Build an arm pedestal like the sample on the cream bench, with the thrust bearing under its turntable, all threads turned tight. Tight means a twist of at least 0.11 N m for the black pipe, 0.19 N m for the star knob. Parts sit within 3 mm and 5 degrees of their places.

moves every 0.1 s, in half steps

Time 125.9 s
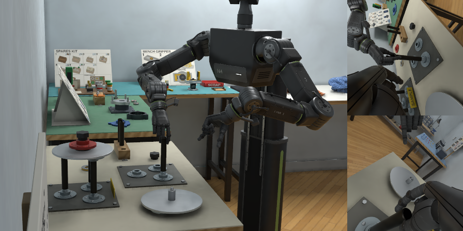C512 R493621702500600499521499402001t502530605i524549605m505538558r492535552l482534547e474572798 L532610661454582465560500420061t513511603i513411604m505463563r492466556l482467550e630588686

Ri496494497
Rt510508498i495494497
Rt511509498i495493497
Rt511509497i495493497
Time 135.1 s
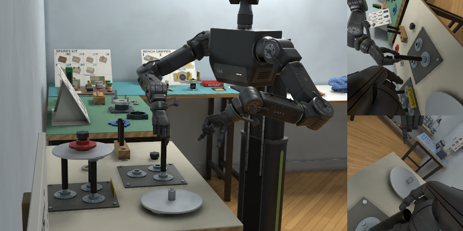C512 R493622701500600499521500402012t508523605i521557606m505538558r492535552l482534547e474572797 L532610660454582465560500420061t513511603i513411604m505463563r492466556l482467550e630588686

Rt493507499i506493499
Rt502509499i499492498
Rt508511499i495490498
Rt509511499i494491498
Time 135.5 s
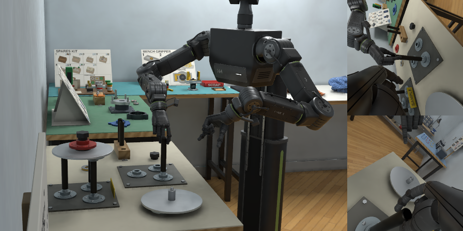C512 R493622702500600499521500402001t502529605i525548605m505538558r492535552l482534547e474572798 L532610661454582465560500420061t513511603i513411604m505463563r492466556l482467550e630588686

Rt509508499i495494498
Rt509508499
Rt510508498i495494497
Rt511509498i495494497
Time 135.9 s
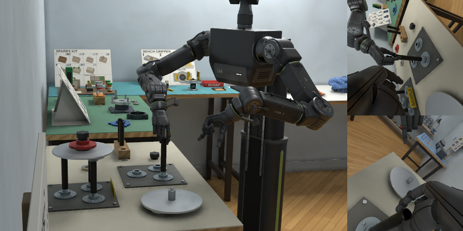C512 R493622702500600499521499402004t504528606i522550605m505538558r492535552l482534547e474572798 L532610661454582465560500420061t513511603i513411604m505463563r492466556l482467550e630588686

Rt511510497i494493497
Rt511511497i495492497
Rt510512496i496491497
Rt509513496
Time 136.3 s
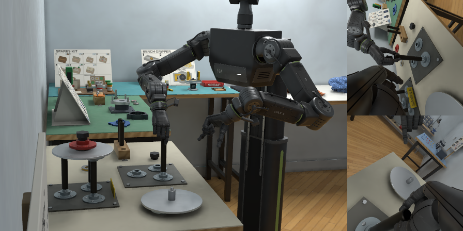C512 R493622701500600499521500402008t511525606i515553605m505538558r492535552l482534547e474572797 L532610660454582465560500420061t513511603i513411604m505463563r492466556l482467550e630588686

Ri499490497
Rt504500499i498502500
Rt503497499i499505500
Rt500497500
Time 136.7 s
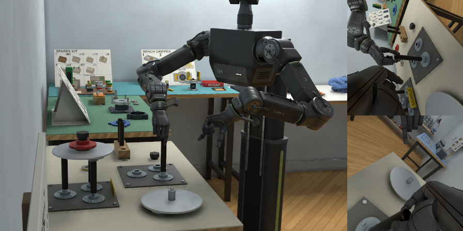C512 R493622701500600499521499402011t516524605i513556605m505538558r492535552l482534547e474572797 L532610660454582465560500420061t513511603i513411604m505463563r492466556l482467550e630588686

Rt494498500i505502500
Rt488502500i511498500
Rt486505500i513495500
Rt490507500i509494500
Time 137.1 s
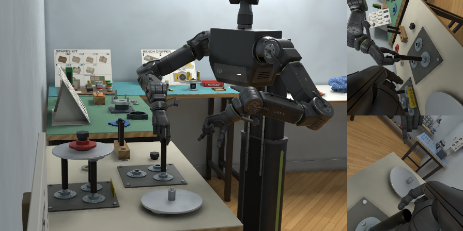C512 R493622701500600499521500402010t505524605i523556606m505538558r492535552l482534547e474572797 L532610660454582465560500420061t513511603i513411604m505463563r492466556l482467550e630588686

Rt498508500i502493499
Rt506511499i496490498
Rt509512498i494489497
Rt510508499i495493498
